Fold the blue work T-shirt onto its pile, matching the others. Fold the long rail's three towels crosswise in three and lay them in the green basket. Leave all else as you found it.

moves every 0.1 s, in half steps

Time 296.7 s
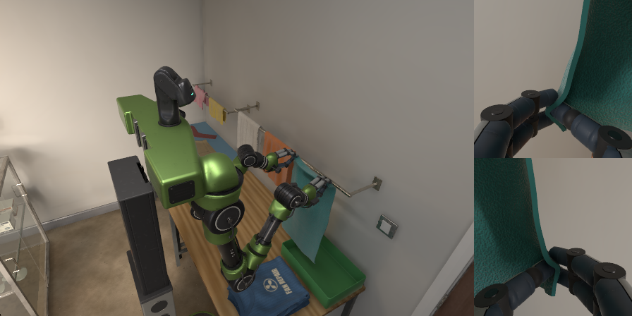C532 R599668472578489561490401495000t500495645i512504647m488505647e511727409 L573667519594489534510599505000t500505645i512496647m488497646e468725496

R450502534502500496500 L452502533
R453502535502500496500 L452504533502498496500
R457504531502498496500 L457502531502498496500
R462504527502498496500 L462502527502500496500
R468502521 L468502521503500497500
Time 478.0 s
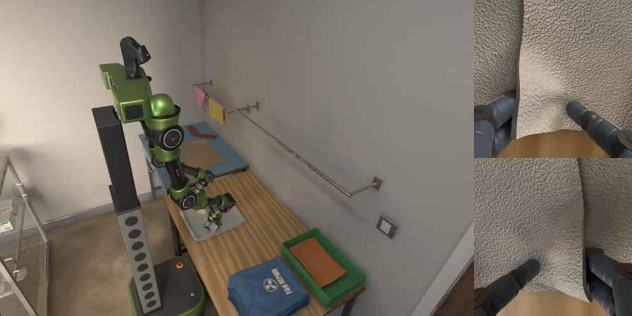C532 R474829559485599507587510548025t500478646i512521647m488520647e444728515 L447829606498598483413490452025t500522646i512480647m488480647e393728606

R507498505502500496500 L507498505503500494500t500502500i500496500m500497500
R508498506502500496500t500495500i500505500m500505500 L508498503t500505500i500494500m500495500
R510498505502500496500t500497500 L507498505502500496500i500496500
R510498505503500497500t500495500i500505500m500505500 L507496505503500497500t500506500i500494500m500494500
R508498503503500497500 L508496506503500497500t500503500i500497500m500497500
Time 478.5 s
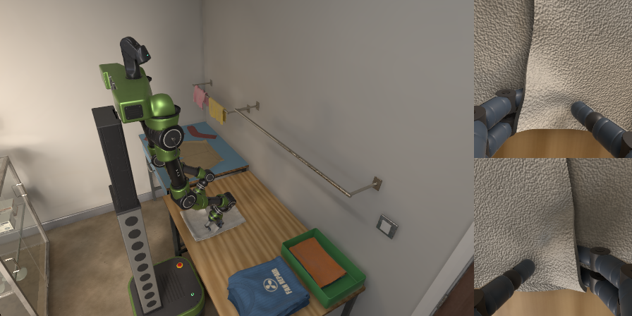C532 R476828560488599508587507549036t500473646i512526647m488526647e444728516 L449828607501599484413493452037t500527646i512474647m488474647e393728606

R507496505503500497500t500494500i500506500m500506500 L508498503502500496500t500506500i500494500m500494500
R507496505502500496500t500497500i500503500m500503500 L508498503502500496500t500503500i500497500m500497500
R507496505502500496500t500494500i500506500m500506500 L508496503502500496500t500506500i500494500m500493500
R506498503502500496500 L507496505
R504498502
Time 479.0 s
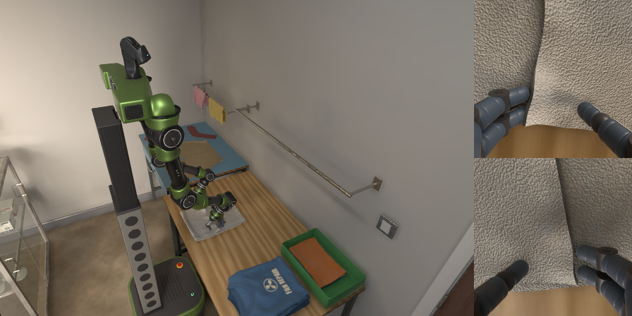C532 R478828561490599510587504549048t500467646i512532647m488532647e444728516 L451828608503599486412496452048t500533646i512468647m488468647e393728606

L501498501501500499500t500502500i500498500
hold
hold
hold
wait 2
R496498498
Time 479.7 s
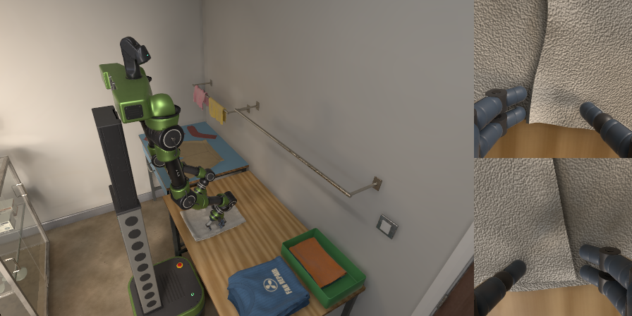C532 R479828561490599510587503549053t500464646i512534647m488534647e444728515 L451828608504599486412497452054t500536646i512466647m488465647e393728606

L496500498
hold
hold
L499498499
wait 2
R500494500499500496500 L507494499503500500500
